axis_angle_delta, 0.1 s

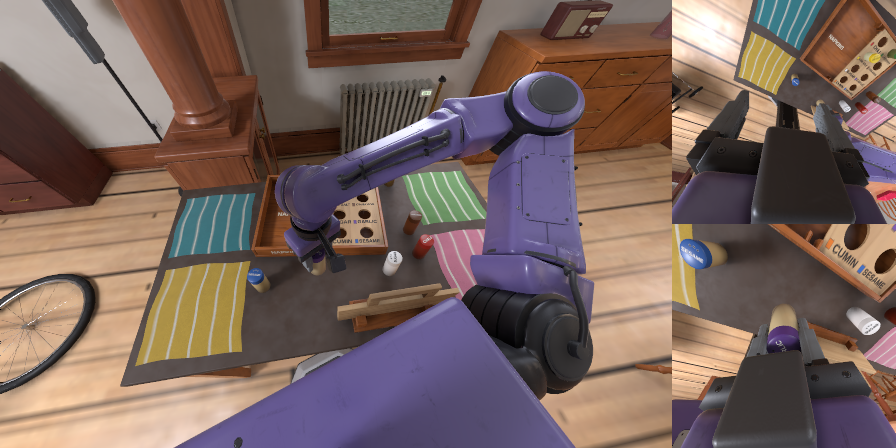R 337 -87 189, -1 1 -100, 26 -97 -1, 39. L 536 149 542, 0 0 -100, 0 -100 0, 94. Base. Head -25 55. Camera 116 -31 641, 52 -24 -82, -42 -91 0

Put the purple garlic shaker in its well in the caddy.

right position: 4.3 -6.6 -0.1; rotation: -0.92 -0.40 0.01 0.7; gripper: 3.5
left position: 0.0 0.0 0.0
base: 0.0 0.0 0.0
head: 0.0 -0.1
